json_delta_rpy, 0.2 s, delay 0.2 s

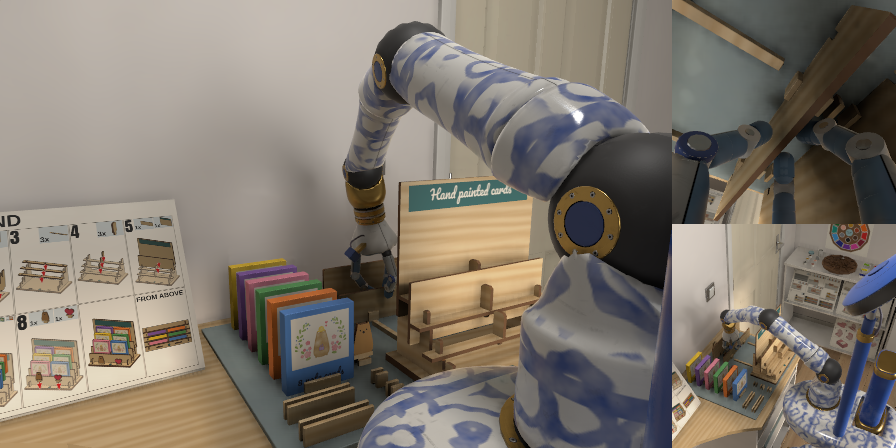R 648 -191 69, 3 -21 -98, 100 1 3, 22, tips 0 -20 146, 17 10 147, -16 9 146. Base. Camera -114 326 382, 86 -47 -19, -48 -88 -1

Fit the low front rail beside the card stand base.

{"arm": {"grip": 0.11, "thumb": {"thumb_x": 0.0, "thumb_y": 4.0, "thumb_z": 0.0}, "index": {"index_x": -4.0, "index_y": -3.1, "index_z": 0.0}, "middle": {"middle_x": 3.1, "middle_y": -2.0, "middle_z": 0.0}}}
